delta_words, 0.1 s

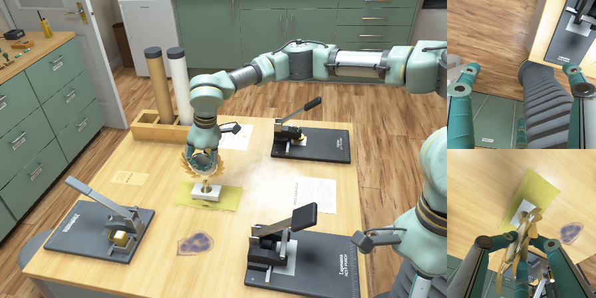R -110 628 739, -15 99 3, -22 0 -97, 5, tips 0 -15 146, 5 6 145, -7 6 144. L 235 488 272, 0 100 0, -52 0 85, 142, tips 0 82 147, 71 -41 147, -71 -41 147. Camera 756, -5 61 79, 100 8 0

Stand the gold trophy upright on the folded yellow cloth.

R down 3 close 5t500516492i484488487m514491490 L right 0 tipaway 0
